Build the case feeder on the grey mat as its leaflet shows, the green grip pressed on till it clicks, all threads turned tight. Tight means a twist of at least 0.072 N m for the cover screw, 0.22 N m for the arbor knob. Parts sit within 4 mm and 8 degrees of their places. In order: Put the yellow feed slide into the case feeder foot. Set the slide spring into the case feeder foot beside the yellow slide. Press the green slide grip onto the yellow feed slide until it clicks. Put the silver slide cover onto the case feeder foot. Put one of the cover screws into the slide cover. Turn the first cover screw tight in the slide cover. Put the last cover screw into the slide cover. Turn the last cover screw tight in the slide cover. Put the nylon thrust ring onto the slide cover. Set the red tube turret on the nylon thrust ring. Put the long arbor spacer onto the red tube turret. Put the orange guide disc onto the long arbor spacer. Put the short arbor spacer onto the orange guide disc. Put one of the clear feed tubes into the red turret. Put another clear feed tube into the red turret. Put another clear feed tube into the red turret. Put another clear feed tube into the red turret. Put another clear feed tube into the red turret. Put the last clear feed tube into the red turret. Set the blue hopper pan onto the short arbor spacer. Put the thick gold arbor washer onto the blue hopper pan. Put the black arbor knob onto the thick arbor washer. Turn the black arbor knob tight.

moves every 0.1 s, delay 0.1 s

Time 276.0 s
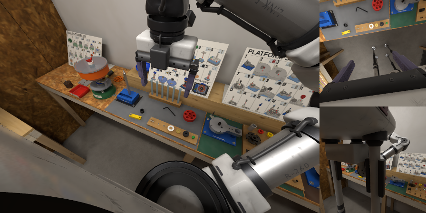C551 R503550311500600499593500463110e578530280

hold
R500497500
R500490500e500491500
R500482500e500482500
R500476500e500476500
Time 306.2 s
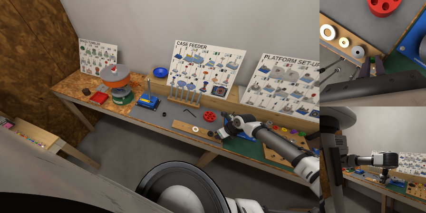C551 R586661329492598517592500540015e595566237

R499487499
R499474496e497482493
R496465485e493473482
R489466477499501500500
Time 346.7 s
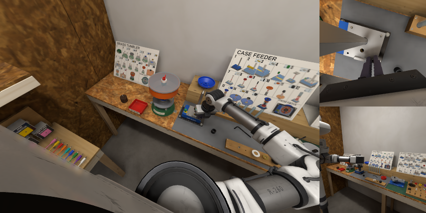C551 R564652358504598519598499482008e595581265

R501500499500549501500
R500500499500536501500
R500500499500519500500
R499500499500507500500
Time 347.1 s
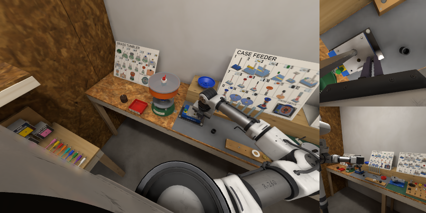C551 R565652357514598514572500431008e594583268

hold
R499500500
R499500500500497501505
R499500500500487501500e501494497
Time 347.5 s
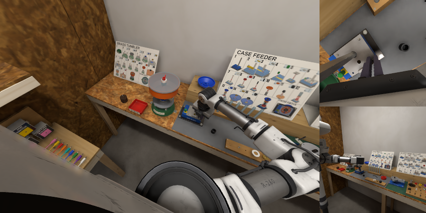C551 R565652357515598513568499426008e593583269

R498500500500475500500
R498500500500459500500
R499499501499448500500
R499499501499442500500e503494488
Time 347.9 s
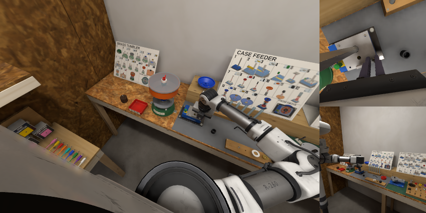C551 R564652357509598517588500453013e594581266

R498500501500440500500
R497501499500440500500e501497496
R498500499500440500500
R498500499500440500500
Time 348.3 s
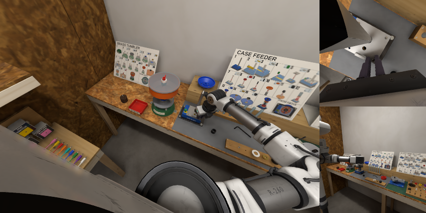C551 R563652357492598517590500544013e595580263

R498500499500442500500e498502510
R498500498500451499500
R499500499500466499496
R500500500500492500500
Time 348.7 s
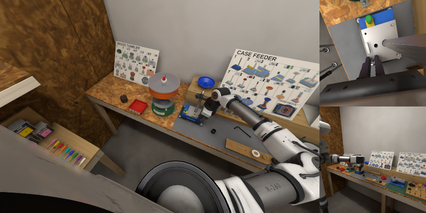C551 R562652357483598508542500591013e594581266

R501500500500518500496e501497496
R501500501500540500500
R502500501500553500497e502495491
R502500501500559500500
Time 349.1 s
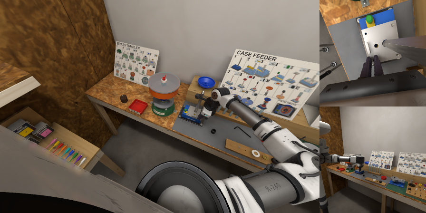C551 R563652357484598511555500583009e595580265

R502500501500560500500
R502500500500560501500e500500500
R502500499501560501500
R502500499500560501500e498501510
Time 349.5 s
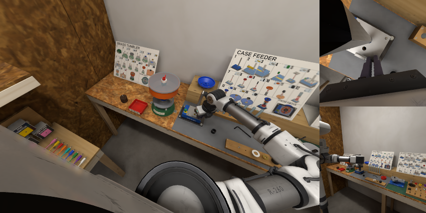C551 R564652358500598519600500503008e595580264

R502500498500558501500
R501500498500548501500
R500500499500533500505e498504509
R499500499500507500500
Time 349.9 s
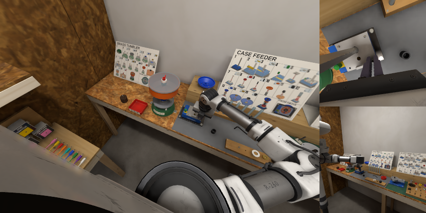C551 R565652357512598515579500439008e594581267

R498500500500482500500
R498500500499460501500e503495488
R499500501499447500500
R499500501499442500500e503493488
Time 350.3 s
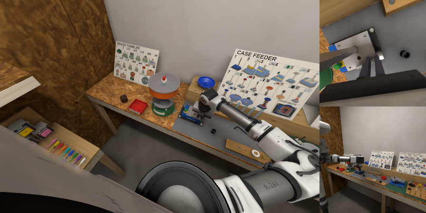C551 R564652357507598517592500462013e595580265

R497500500500440500500
R497500500500440500500
R498500499500440500500e500501500
R498500499500440500500
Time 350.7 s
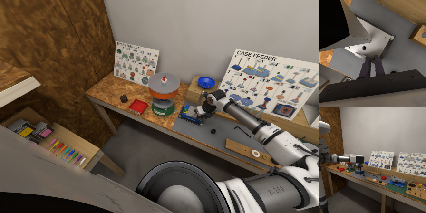C551 R563652358494598518594500534013e595580263

R498500498500441499500e498500511
R498500499500451499500
R499500499500466500496
R500500500500493500500
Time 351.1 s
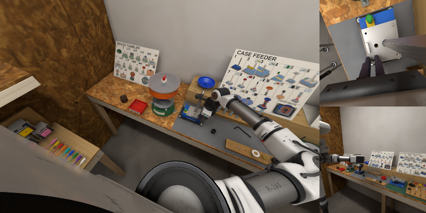C551 R562652357483598508541499591013e594580266

R501500500500518500496e501497496
R501500501500540500500
R502500501500553500497e502497490
R502500501500559500500e501496494
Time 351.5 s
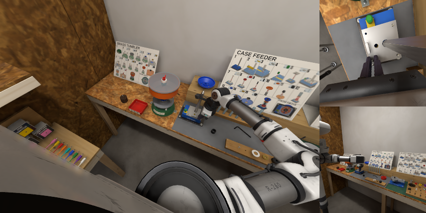C551 R563652357486598513564499577008e595579264

R502500501500559501500
R502500500500560501500e500498501
R502500499500560501500
R502500499500560500500e498501511
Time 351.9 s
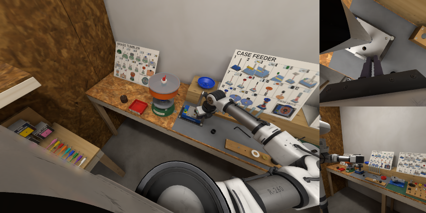C551 R564652358500598519600500503008e595579264

R502500498500558501500
R501500498500548501500e497503513
R500500499500535501500
R500500499500519500500
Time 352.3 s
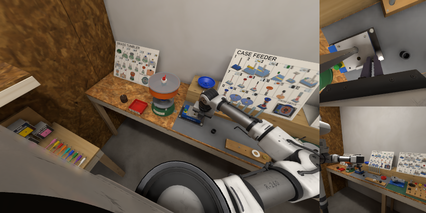C551 R565652357513598514576500435008e594580269

R499500499500507500500
hold
hold
R499500500499488501505
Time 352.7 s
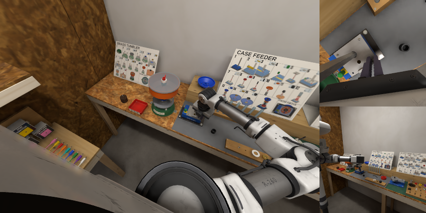C551 R565652357515598513568500426008e594580269

R498500500499474501500
R498500500500458500500e503493488
R497500500500447500500
R498499501499441500500
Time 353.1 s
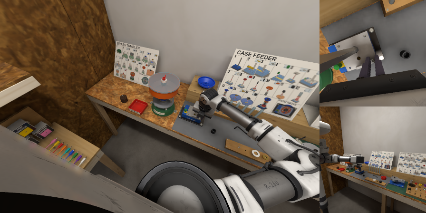C551 R564652357508598518592500461013e595578265

R498500500499440500500e501498494
R498500500500440500500
R498500499500440500500e500501500
R498500499500440500500
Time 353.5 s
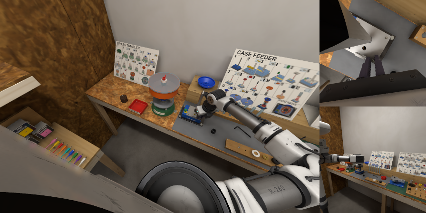C551 R563652358491598517590500544013e595579263

R498500499500442499500e498500511
R498500499500452500500
R499500499500466500496
R500500499500492500500
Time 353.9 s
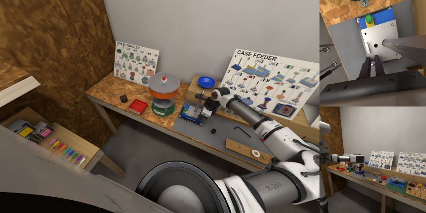C551 R562652357482598507537500593013e594579267

R501500500500517500496e501497496
R501500501500540500497
R502500501500553500500
R502500501500559500500e502494491
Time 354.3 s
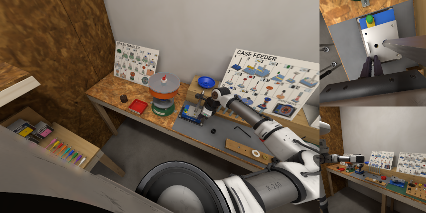C551 R563652357484598511555500583008e595579265

R502500501500560500500
R502500500500561500500
R502500499500561500500e499499506
R502500499500560501500
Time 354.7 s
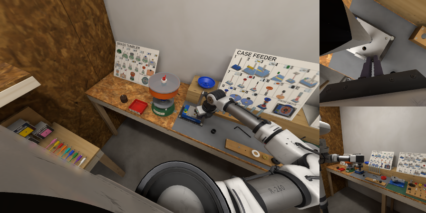C551 R564652358500598519600499503008e595578264

R502500498500558501500e498502511
R501500498500548501500
R500500498500533500505
R499500499500508500500
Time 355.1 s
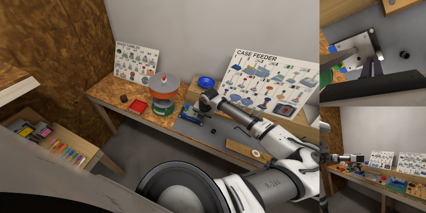C551 R565652357513598514576500435008e594579269

R498500500500483500500
R499500500500460500500e503493488
R498500501499447500500
R498500501499441500500
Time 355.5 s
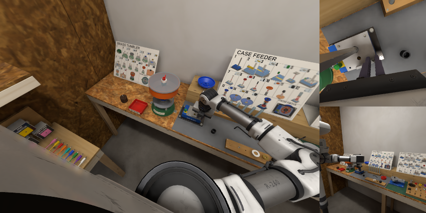C551 R564652357508598518592500462013e595577266

R497500500500440500500e501499493
R498500499500440500500
R499500499500440500500
R498500499500440500500e499504505
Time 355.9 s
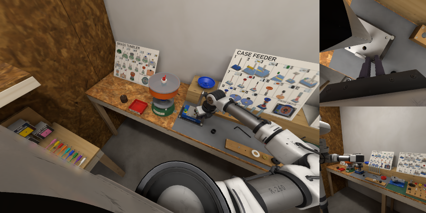C551 R563652357494598518594500534013e595577263

R498500499500442500500
R498500499500451499500e498500511
R499500499500466499496
R500500500500492500500
